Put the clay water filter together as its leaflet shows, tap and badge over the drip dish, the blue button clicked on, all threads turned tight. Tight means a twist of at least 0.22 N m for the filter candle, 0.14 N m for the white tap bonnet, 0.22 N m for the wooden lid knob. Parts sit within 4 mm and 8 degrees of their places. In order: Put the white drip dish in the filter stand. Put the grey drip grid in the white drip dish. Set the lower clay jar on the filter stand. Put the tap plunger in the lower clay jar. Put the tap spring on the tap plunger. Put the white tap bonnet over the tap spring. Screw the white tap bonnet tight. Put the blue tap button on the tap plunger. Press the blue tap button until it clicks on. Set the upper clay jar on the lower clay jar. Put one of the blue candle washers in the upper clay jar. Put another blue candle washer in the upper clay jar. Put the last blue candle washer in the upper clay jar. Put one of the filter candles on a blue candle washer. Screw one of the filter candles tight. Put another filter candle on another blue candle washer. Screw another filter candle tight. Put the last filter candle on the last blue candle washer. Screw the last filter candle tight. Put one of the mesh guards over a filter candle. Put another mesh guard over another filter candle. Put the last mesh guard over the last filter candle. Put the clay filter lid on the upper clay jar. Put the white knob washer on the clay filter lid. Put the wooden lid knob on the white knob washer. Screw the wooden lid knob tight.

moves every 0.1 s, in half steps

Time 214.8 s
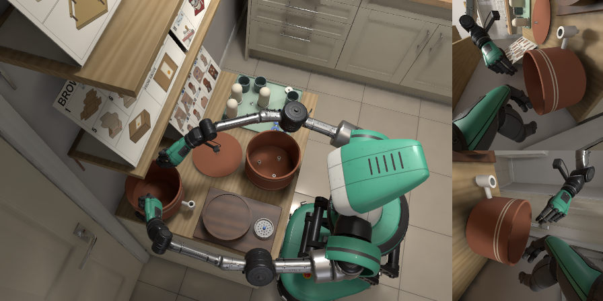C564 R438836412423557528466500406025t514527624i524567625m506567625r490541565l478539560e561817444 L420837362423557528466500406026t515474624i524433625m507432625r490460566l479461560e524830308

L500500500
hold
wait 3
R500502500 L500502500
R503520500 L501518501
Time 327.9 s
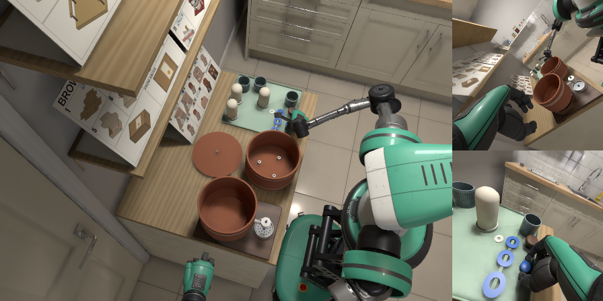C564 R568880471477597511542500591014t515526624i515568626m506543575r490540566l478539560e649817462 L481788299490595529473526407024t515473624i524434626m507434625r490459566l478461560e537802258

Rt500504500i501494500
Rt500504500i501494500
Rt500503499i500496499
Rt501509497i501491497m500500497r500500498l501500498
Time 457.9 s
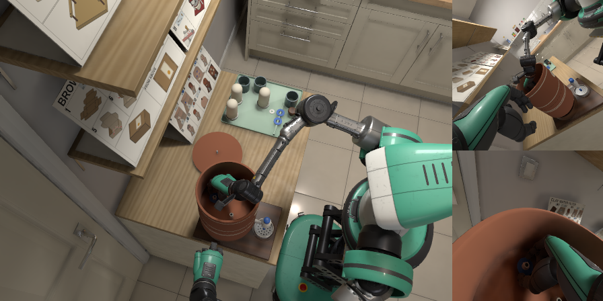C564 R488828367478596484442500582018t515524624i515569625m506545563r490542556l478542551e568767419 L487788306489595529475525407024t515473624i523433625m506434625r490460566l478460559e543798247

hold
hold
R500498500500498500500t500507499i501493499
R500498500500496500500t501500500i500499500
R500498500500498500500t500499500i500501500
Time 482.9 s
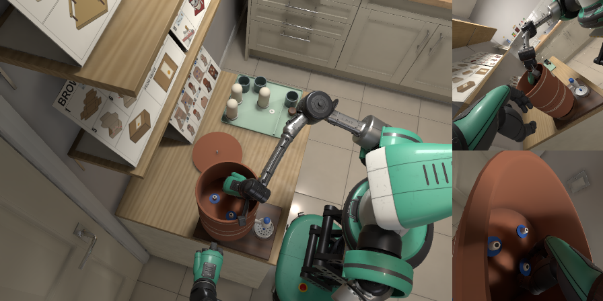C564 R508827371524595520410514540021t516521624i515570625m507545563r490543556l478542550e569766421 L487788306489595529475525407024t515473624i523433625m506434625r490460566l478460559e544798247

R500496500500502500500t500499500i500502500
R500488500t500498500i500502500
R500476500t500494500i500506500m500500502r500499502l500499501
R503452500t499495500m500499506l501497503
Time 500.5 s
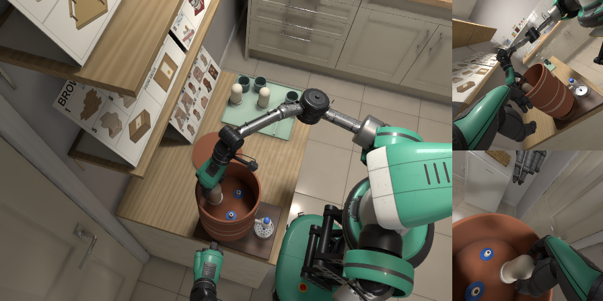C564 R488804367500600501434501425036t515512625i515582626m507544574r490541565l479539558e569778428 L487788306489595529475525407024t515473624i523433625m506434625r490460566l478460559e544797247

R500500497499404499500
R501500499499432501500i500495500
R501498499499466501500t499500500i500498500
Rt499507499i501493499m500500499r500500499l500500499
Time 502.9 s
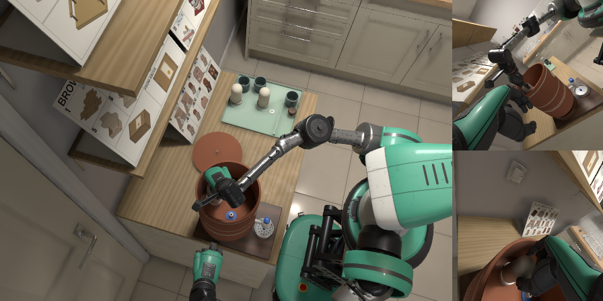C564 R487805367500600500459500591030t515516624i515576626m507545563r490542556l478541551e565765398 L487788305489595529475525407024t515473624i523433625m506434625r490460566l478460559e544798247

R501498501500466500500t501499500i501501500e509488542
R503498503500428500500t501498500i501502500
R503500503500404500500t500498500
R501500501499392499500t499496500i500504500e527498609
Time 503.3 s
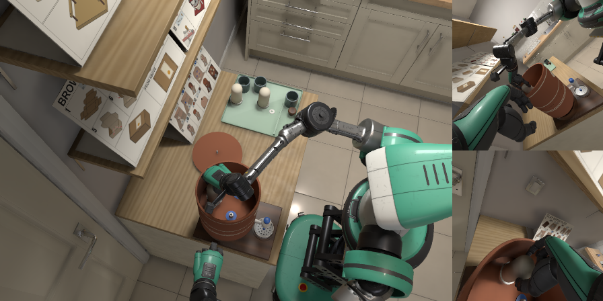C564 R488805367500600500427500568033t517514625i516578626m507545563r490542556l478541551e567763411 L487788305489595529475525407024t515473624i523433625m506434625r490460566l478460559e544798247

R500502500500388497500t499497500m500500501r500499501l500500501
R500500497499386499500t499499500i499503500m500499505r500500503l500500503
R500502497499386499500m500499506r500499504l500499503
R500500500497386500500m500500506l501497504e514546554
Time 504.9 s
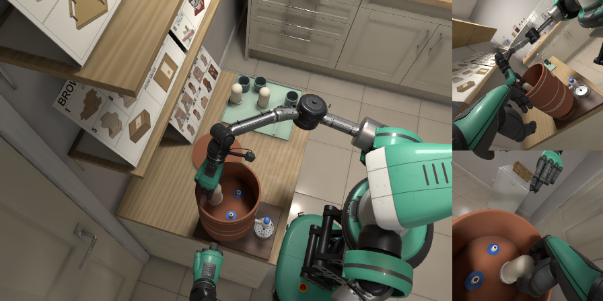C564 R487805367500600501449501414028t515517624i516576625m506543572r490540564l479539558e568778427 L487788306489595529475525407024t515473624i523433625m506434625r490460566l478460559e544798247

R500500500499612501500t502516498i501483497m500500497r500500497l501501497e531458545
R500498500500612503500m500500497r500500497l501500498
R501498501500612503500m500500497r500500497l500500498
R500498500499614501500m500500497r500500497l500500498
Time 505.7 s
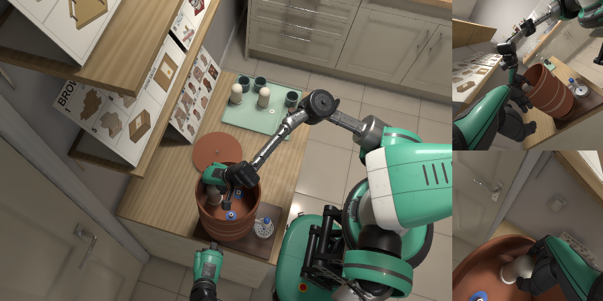C564 R487805367500600500414500551028t516517624i515576625m506544565r491541557l479540552e569762417 L487788306489595529475525407024t515473624i523433625m506434625r490460566l478460559e543798247

R500496500501604501500m500501498r499501499l500501499
R503496500501590501500t501512498i501488498
R503496500501558501500t501504500i500496500m500500501r500501500
R503496500500520500500t501500500i500501500r501499500l500499501
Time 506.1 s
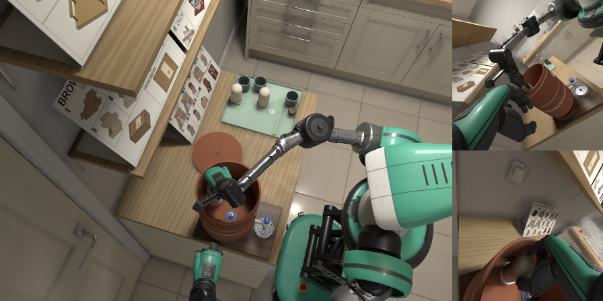C564 R487805367500600500459500591029t515516624i515576626m506544564r490542557l478541551e565764398 L487788305489595529475525407024t515473624i523433625m506434625r490460566l478460559e543798247

R501498501500470500500t500499500i500501500m500499501
R501498501500432500500t500498500i500501500
R500500503500406500500t500497500i500502500
R500500500499392499500t500496500i500504500
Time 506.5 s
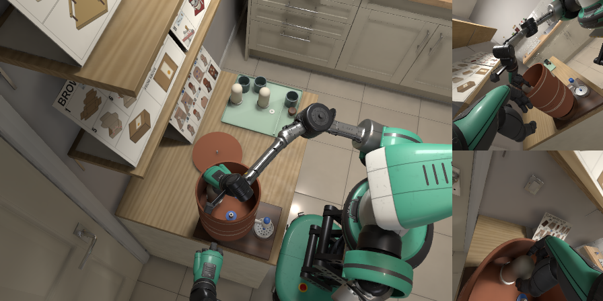C564 R487805367500600501428499569032t516514625i515578626m506543565r491541557l478540552e566764411 L487788305489595529475525407024t515473624i523433625m506434625r490460566l478460559e543798247

R501502499499388499500t500497500
R501502499499386499500t500499500m500500503r500499502l501500502e528522590
R500502500499386499500m500500506r499501504l500500503
R500500500499386499500m500500506r499500505l500499503
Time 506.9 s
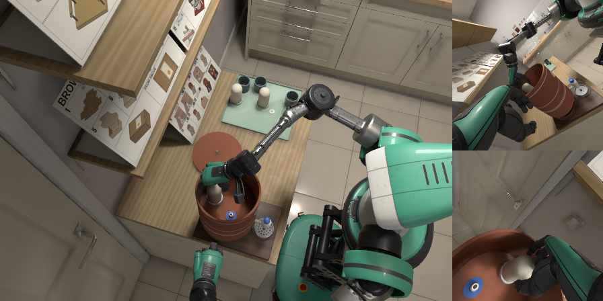C564 R488805367500600501400500497036t516511625i515582626m506543568r491540559l479540554e572768429 L487788306489595529475525407024t515473624i523433625m506434625r490460566l478460559e544798247

R500502500499388499500m500500505r500499504
R499500499499388499500m500500504r500498503l500500502
R499502499499386499500t499501500r500500502l501500502
R500500497497388500500t499503500i500497500r500501503l501500504
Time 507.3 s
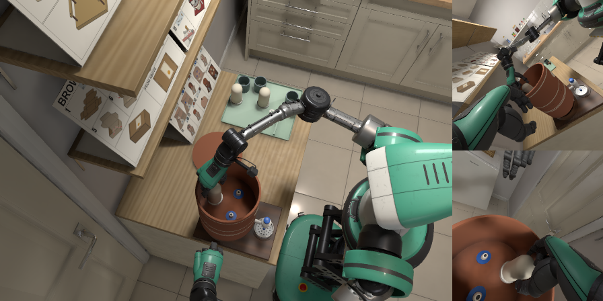C564 R487805367500600501425501434036t516511625i515582626m506543573r490539563l478540556e570778430 L487788306489595529475525407024t515473624i523433625m506434625r490460566l478460559e544798247

R501500499497398500500t499505500i500495500
R501498499499410499500
R501500499500442500500t500504500i500495500
Rt500499500i500499500
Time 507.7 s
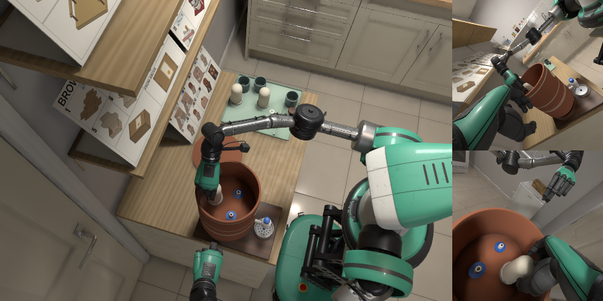C564 R488805367500600500485500401030t515515625i515577626m506543574r490540566l479539560e564779415 L487788305489595529475525407024t515473624i523433625m506434625r490460566l478460559e544798247

R500500503501496501500t500505499i501494499l500500499
R500500503t500512498i501489498m500500497r500500497l500500497
R499500501500500500500t500517497i502484497
Rm500500497r500500497l501500497
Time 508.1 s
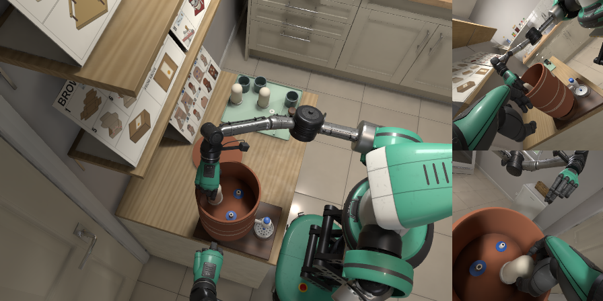C564 R488805367500600500487500401028t516516624i515576625m506543571r491540563l479539557e564779414 L487788306489595529475525407024t515473624i523433625m506434625r490460566l478460559e544798247

Rt500516498i502483497m500500497r500500497l501501498
R500498500500504500500m500500497l501501498
R500500500500532500500m500500497r499500497l500500498e511500545
R500500503500566500500
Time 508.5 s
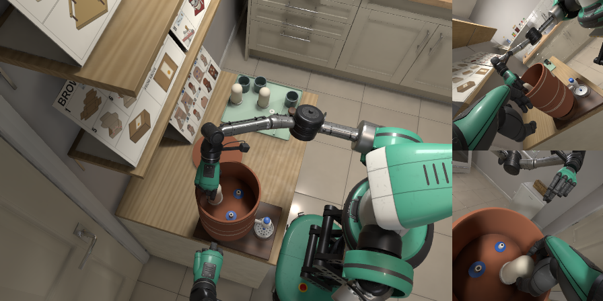C564 R487805367500600501479501402028t516516625i515575625m506543568r490540560l479540555e565779417 L487788305489595529475525407024t515473624i523433625m506434625r490460566l478460559e544798247

R500500503501592501500t500518497m500500497r500501497l500500498
R500500503500606503500
R500500503500612503500t501517497m500500497r500501498l500501498
R500500503499612501500e520452523
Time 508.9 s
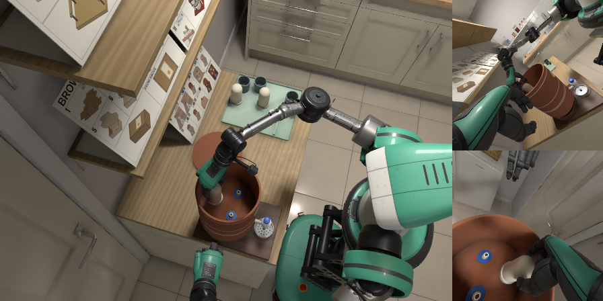C564 R487805367500600501428501431028t515516624i515575625m506543565r491541558l479540553e571776432 L487788306489595529475525407024t515473624i523433625m506434625r490460566l478460559e544798247

R500500503499612501500
R500500503500612500500m500501499r500501499l500501499
R501500501501612501500e483454441
R501498501501614501500
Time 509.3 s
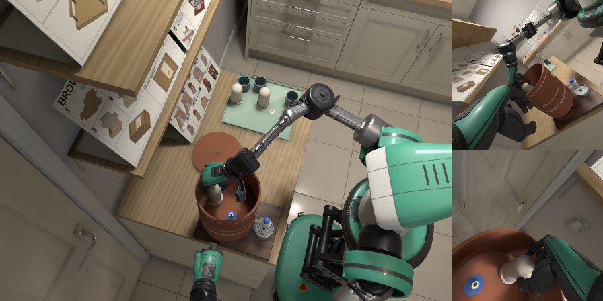C564 R487805367501600500400501502028t515517624i515576626m506544563r490541557l478541552e571766426 L487788305489595529475525407024t515473624i523433625m506434625r490460566l478460559e544798247

R501498501500614503500t501516497m500501499r499501499
R501498501500612503500
R501498501501604501500e476496388
R501498501500592500500t501513498i501487497
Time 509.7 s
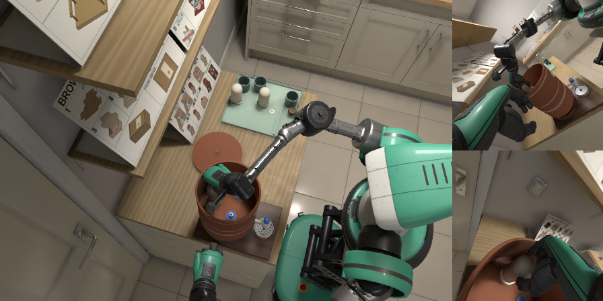C564 R487805367500600500437500578029t515516624i516575626m506545562r490542556l478542551e566764407 L487788305489595529475525407024t515473624i523433625m506434625r490460566l478460559e543798247

R503496500501560501500t500505499i500495499
Rt500499500i500501500
R501498501500474500500i500501500
R501498501500434500500t500498500i500501500
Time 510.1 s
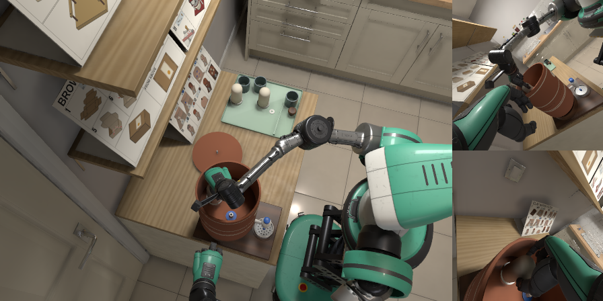C564 R487805367500600500454500589032t515515624i515578626m506545562r490542556l478542551e565764400 L487788305489595529475525407024t515473624i523433625m506434625r490460566l478460559e543798247

R501498501500406500500t500498500i500502500e520488605
R501500501500394497500t500496500i500504500m500499501r500499501l500500501
R500500500500388497500t500497500m500499505r500499504l501498503
R501502499499386499500t500499500m500500507r500499503l501497504e527524592
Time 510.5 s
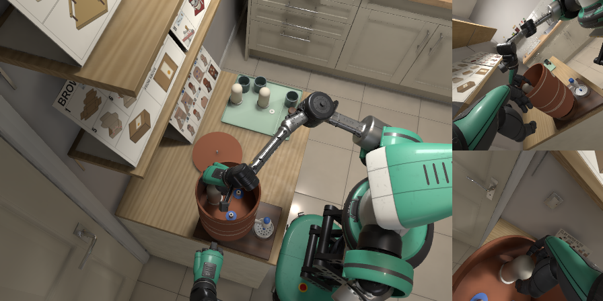C564 R488805367501600501408500538036t515511624i515581625m506544564r490541557l478541552e569764420 L487788306489595529475525407024t515473624i523433625m506434625r490460566l478460559e544798247

R501502499497386500500m500501507r500499506l500499504
R500500500497386500500m500500506l500500503
R500500500499386499500m500499505r500500504l500500503
R500500500499388499500r500500502e493546507
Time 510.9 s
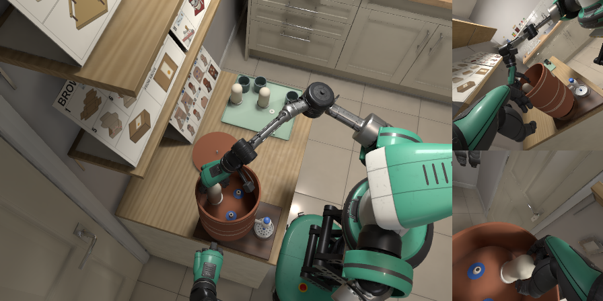C564 R488805367500600502408501461036t515512624i515581625m506544573r490540563l478540557e572772432 L487788306489595529475525407024t515473624i523433625m506434625r490460566l478460559e544798247

R499500499499388499500r500500502
R499500499497388500500t500502500i500498500r500500502l501499502
R500502497497396500500t500505500i500495500
R499500499499408499500l501500501
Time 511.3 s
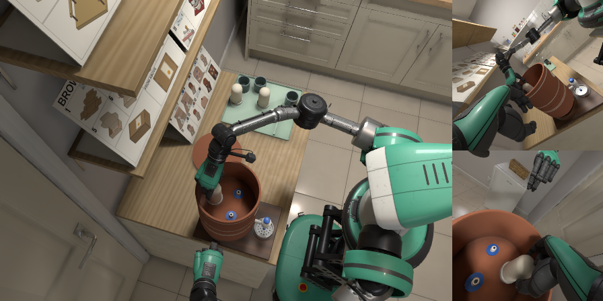C564 R487805367500600500461500408033t515513624i515579625m506544574r490540565l479539559e567779424 L487788306489595529475525407024t515473624i523433625m506434625r490460566l478460559e544798247

R501498499500440500500t500504500i500495500
R501500499500478500500t500499500i500499500
R501500501501524501500t499506499i500495499e510498535
R500500503501560501500t500512498i501489498m500500497r500500497l500500498
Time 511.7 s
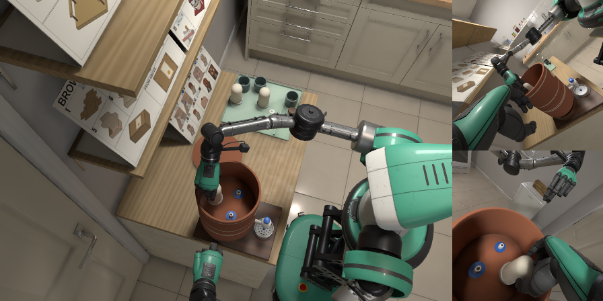C564 R487805367500600501480501402031t516514624i515576625m506544574r490541566l479539559e565778417 L487788305489595529475525407024t515473624i523433625m506434625r490460566l478460559e544798247

R501500504501588501500t501517497i502485497
R500500503499604501500t502515498m500500497r500500497l501500497
R501500501499612501500t502516498i501483497m500500497r500500497
R501498501500612503500m500500497l501501498e524446521
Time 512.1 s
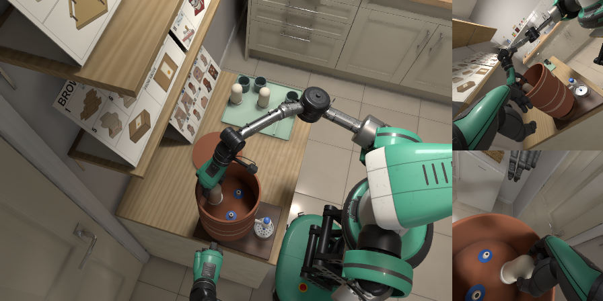C564 R487805367500600500429500429028t515517624i516576625m506544571r490540563l479539557e571776432 L487788306489595529475525407024t515473624i523433625m506434625r490460566l478460559e544798247

R501498501501612501500t502515498i501484497m500500497r500500497l500500498
R501498501501612501500m500500497l500500498
R500498500500614503500m500500497r500501497l500500498
R499498501501614501500e479460422
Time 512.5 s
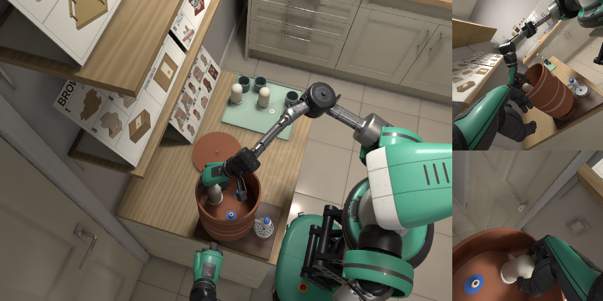C564 R488805367500600500400500510028t515517624i515576625m507544566r490541559l479540554e571766427 L487788306489595529475525407024t515473624i523433625m506434625r490460566l478460559e544798247

R500498503501614501500m500500497r500501498l500501498
R501496501501612501500
R500496500501606501500i501483497m500501498r500501498e469516393
R500496500501594501500t501513498i501486497l500501499
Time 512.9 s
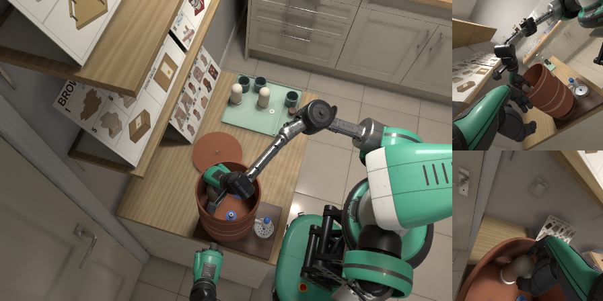C564 R487806367500600499436500577028t515516624i515575625m507544563r490542557l478540552e566763408 L487788305489595529475525407024t515473624i523433625m506434625r490460566l478460559e544798247

R503496500501564501500t501506499i501494499r500501500
Rt501500500i501501500m500499501r500499501l500500501
R501498501501482499500t501499500i501501500l500499501
R501498501501440499500t501498500i500502500
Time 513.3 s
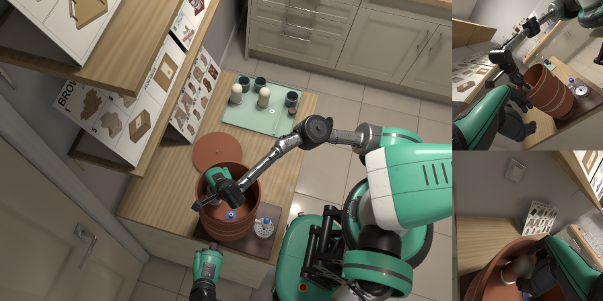C564 R487806367500600500455500589030t515515624i516578625m507544564r490541557l478541552e564765400 L487788305489595529475525407024t515473624i523433625m506434625r490460566l478460559e544798247

R500498503500410500500t500498500i500502500
R501500501499394499500t500496500i500503500e524498609
R500502500499388499500t500497500m500500501r500500501l501500501
R501500499499386499500i500502500
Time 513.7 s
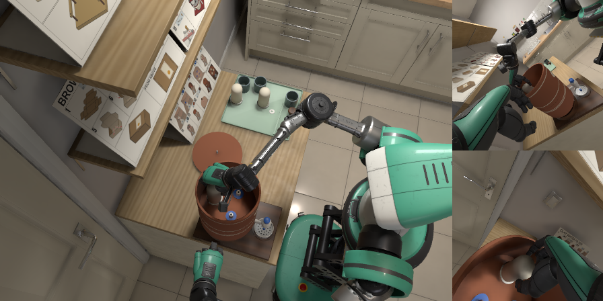C564 R487805367500600501408500540035t516512624i516580625m507544564r490541558l478540553e569765420 L487788306489595529475525407024t515473624i523433625m506434625r490460566l478460559e544798247

R501502499499386499500m500500501r500500501e526530576
R500502500499386499500m500500502r500500501l500500501
R500500500499386499500t499500500m500500505r500500503l500500503
R499498499497388500500m500500506r500500504
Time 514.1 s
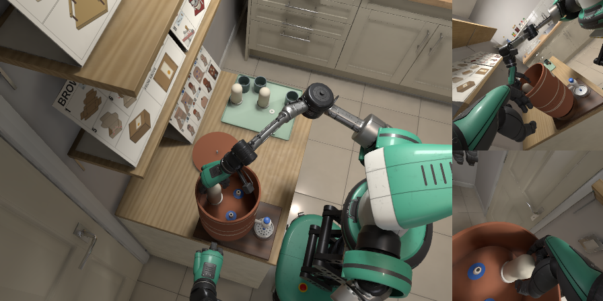C564 R488806367501600501404501472036t516511624i516581625m507543566r490541559l478540554e572773432 L487788306489595529475525407024t515473624i523433625m506434625r490460566l478460559e543799247

R499500499497388500500m500500506r500500504l500500503
R499500499499388499500t500502500i500498500m500500505r500499505l501499504e472528452
R500500500499394499500t500505500i500495500
R501498499497404500500t500505500
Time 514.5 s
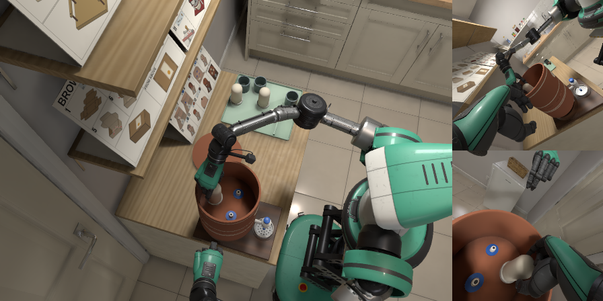C564 R487805367500600501459501409033t515513624i516579625m506543574r490540566l479539559e567779424 L487787306489595529475525407024t515473624i523433625m506434625r490460566l478460559e544798247

R503502497499436501500t500505500i500495500
R501500499500470500500t500504500i500501500
Ri500496500r500500499
Rt500511499i501490499m500500497r500500497l500500498
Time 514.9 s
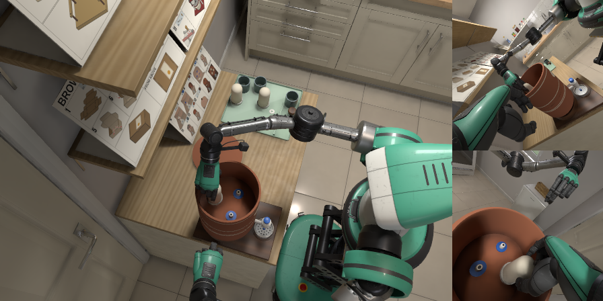C564 R488805367500600500488500401030t516515625i515577625m506543574r490540566l479539559e564779414 L487788306489595529475525407024t515473624i523433625m506434625r490460566l478460559e544798247

R499498501501504501500t500516497i501484497
R499500501501530501500m500500497r500500497l501500497
R499500501501564501500t500517497i501483497m500500497r500500497
R500500503500590500500t500518497i501485497m500500497l501501497e538498589
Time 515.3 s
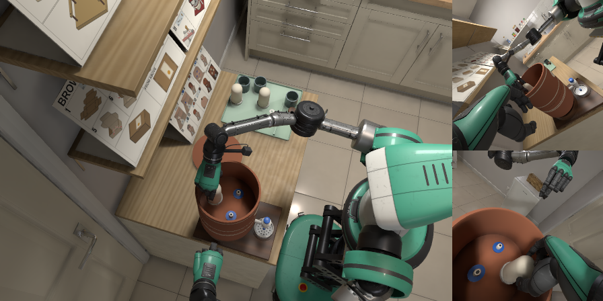C564 R488805367500600501467501405028t516516624i515575625m507543570r491540562l479539556e566780422 L487788305489595529475525407024t515473624i523433625m506434625r490460566l478460559e544798247

R500500503499604501500m500500497r500500497
R500500503500610503500t500517497i502484497m500500497r500500497l500500498
R499500501500612503500m500500497l500500498
R499500501500612500500m500500497r499501498l500500498e507450493
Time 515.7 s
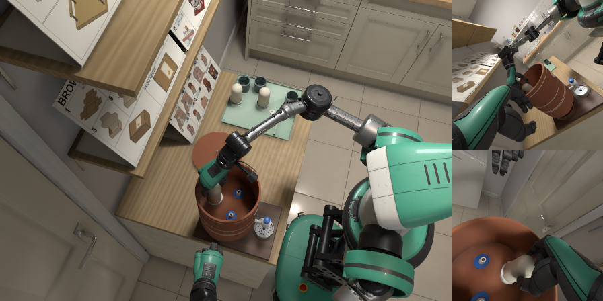C564 R488805367500600501412500453027t515517624i515576625m507543566r491540559l479540554e572774432 L487788305489595529475525407024t515473624i523433625m506434625r490460566l478460559e544798247

R500500503500614500500
R500498503501614501500m500501498r499501498l500501498e486454446
R500498503500614503500
R500498503500612503500e474474412
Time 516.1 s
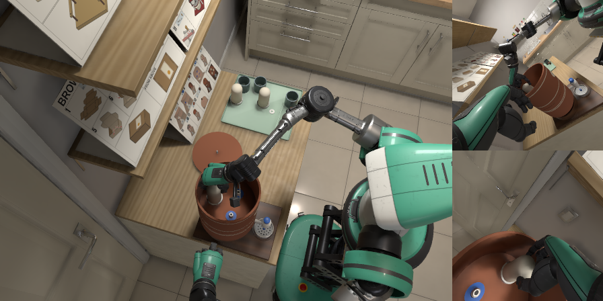C564 R487806367500600500404500529028t516517624i516576625m507544564r490541557l479541551e570765423 L487788305489595529475525407024t515473624i523433625m506434625r490460566l478460559e544798247

R501498504501612501500i501483497m500501499r500502499l500501499
R501496501501606501500
R501496501500594500500t501514498i501486498e484502394
R504496501500564500500t500506499i500494499r500499500
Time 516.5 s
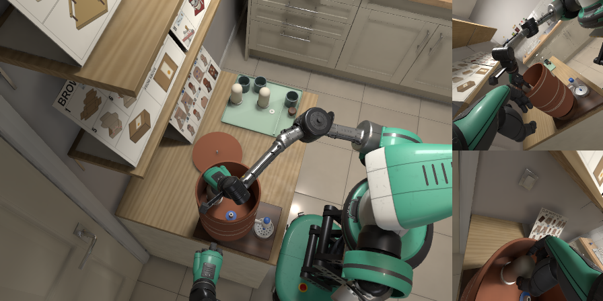C564 R487806367500600500449500586029t516517624i516576625m507545563r490542556l478542551e565765402 L487788305489595529475525407024t515473624i523433625m506434625r490460566l478460559e543798247

R504496501t501500500i500501500m500499501l500499501
R503498503501480501500t500499500i500501500
R501498501500438500500t500498500i500501500
R501498501499408499500t499498500i500502500
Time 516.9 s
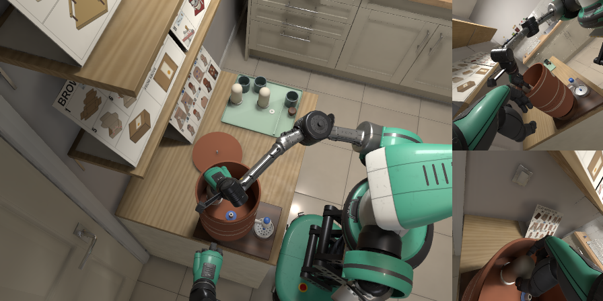C564 R487806367500600501444499583031t517515624i516578626m507544564r490541556l478541551e565764404 L487788305489595529475525407024t515473624i523433625m506434625r490460566l478460559e544798247

R501500501499394499500t499497500i500503500e526498610
R501502501499388499500
R501502499499386499500i500502500m500500502r500499502l501500501
R500500497499386499500e526536579
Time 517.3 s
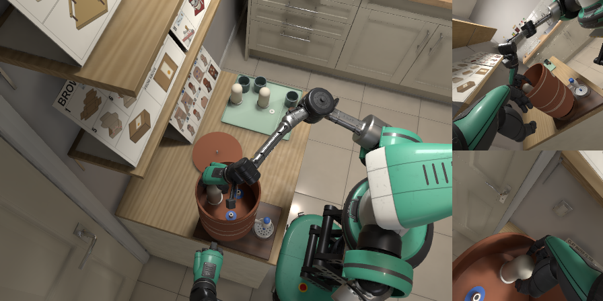C564 R488806367501600501402501521035t516512624i515581626m507544564r490541557l478541552e570766425 L487788306489595529475525407024t515473624i523433625m506434625r490460566l478460559e543798247

R500500497497386500500m500500503l501500502
R500500500497386500500m500499505r500500502l500500503
R500502500497386500500m500500506r500501505l500499503
R499500499497386500500t499500500m500500506r500500504
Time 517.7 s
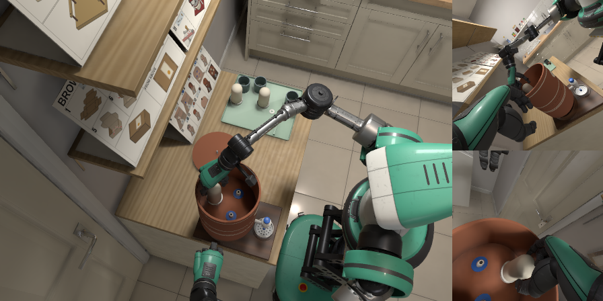C564 R488806367500600501416501445036t516512624i515581626m507543570r490540560l478540555e572775432 L487788306489595529475525407024t515473624i523433625m506434625r490460566l478460559e544798247

R499500499499388499500t499502500i499499500m500500505r500500506l501499505e475530455
R500500497500394500500t499505500i499495500
R500496497499404501500t500505500i500495500
R501498499499436501500t500504500i500495500
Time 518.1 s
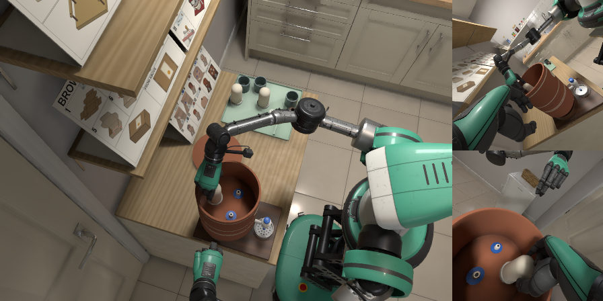C564 R487805367500600500475500403031t515515624i515578626m507543575r490540566l479539559e565779419 L487788306489595529475525407024t515473624i523433625m506434625r490460566l478460559e544798247

R503500500500472500500t500501500
R501500501t500508499i501492499m500500498r500500499l500500499
Rt500514498i502487498m500500497r500500497l500500497
R499500501500502500500t500518497i502483497m500500497
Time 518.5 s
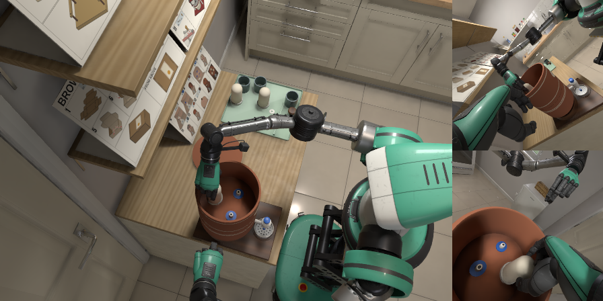C564 R488806367500600500487500401029t516516624i515576625m507544573r490540565l479539558e564778414 L487788306489595529475525407024t515473624i523433625m506434625r490460566l478460559e544798247

R499500501500526500500t501526494i503474493m500500497r500500497l501500497
R500502500501558501500t501529493i503472492m500500497r500500497l501501498e523506574
R500504503501584501500t502532492i504470491m500500497l501501498
R500506503499596501500m500500497r500500497l500500498
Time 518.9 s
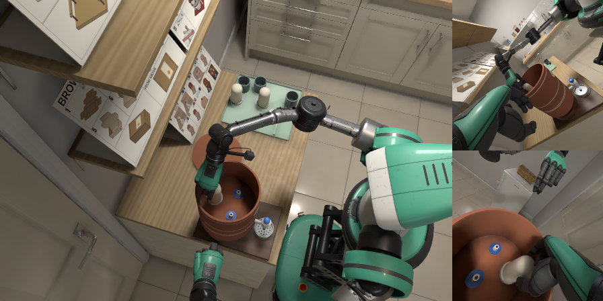C564 R488806367500600501455501411027t515517624i515575625m507544569r490540561l479540555e568779426 L487788305489595529475525407024t515473624i523433625m506434625r490460566l478460559e544798247

R500508503499594501500m500500497l500500498
R501510501500588500500m500500497r500501497l500500498e521470530
R500510503500574500500e513468513
R500512503500560500500t505531492m500500497r500501498l500501498e506470503
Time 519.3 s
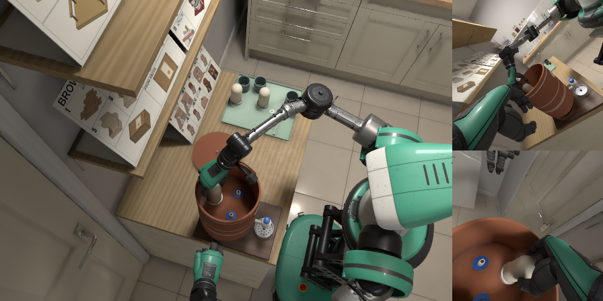C564 R487806367500600500412500453027t513517624i517575625m507544566r490541558l479540553e572773433 L487787305489595529475525407024t515473624i523433625m506434625r490460566l478460559e544798247

R500512503500552500500
R500512503501548499500t506530492i502470491m500501498r499501498
R500512503501548499500
R500512503501550499500
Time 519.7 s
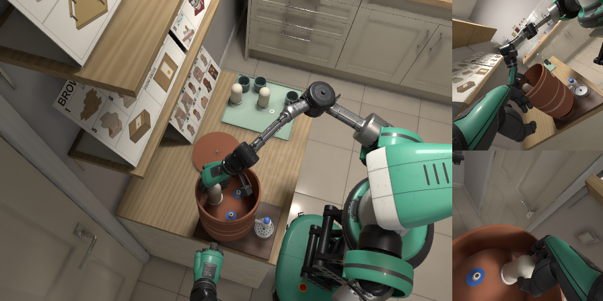C564 R487806367499600499401499486027t515518624i515576625m507544563r490542556l478541551e572769431 L487788305489595529475525407024t515473624i523433625m506434625r490460566l478460559e544798247

R500510503503550500500t506529493i504471492r500502499l500501500
R500510503503550500500
R500510503501550499500e490484467
R500510503501550499500e490484465
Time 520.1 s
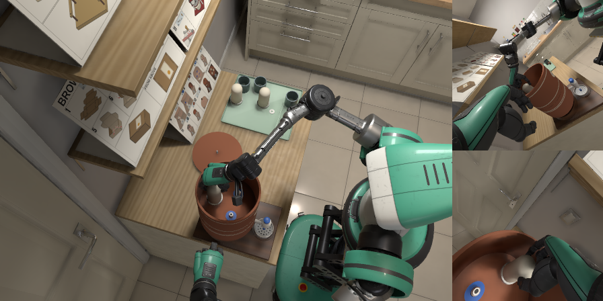C564 R487806367499600499402499519027t513518624i517576625m507545563r490543556l478542551e571766426 L487788306489595529475525407024t515473624i523433625m506434625r490460566l478460559e544798247

R500510503501540499500e489488466
R500510503501530499500t510529493i501470491
R500500503500492500500t513529493
R500500503
